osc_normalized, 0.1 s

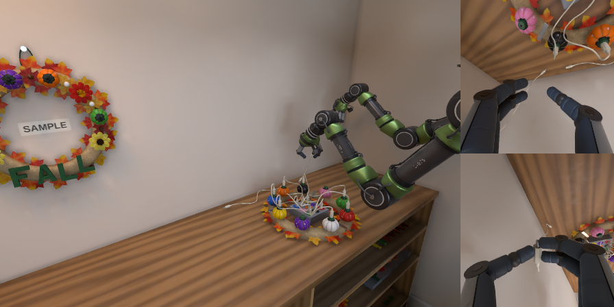R 788 -177 331, 22 27 -94, -94 30 -14, 5, tips 0 -12 127, 12 10 129, -12 11 130. L 654 160 245, 33 -47 -82, 59 78 -21, 30, tips 0 24 146, 12 -23 147, -12 -23 147. Base. Camera -89 1071 630, 81 -50 -31, -53 -85 -3

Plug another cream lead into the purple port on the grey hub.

[-0.044, -0.007, 0.107, 0.055, -0.087, 0.039, 1.00, 0.000, 0.000, 0.000, 0.000, 0.000, 0.000, 0.000, 0.000, 0.000, 0.042, -0.054, -0.019, -0.070, 0.021, 0.011, 0.53, 0.000, 0.000, 0.000, 0.000, 0.000, 0.000, 0.000, 0.000, 0.000, 0.000, 0.000, 0.000]
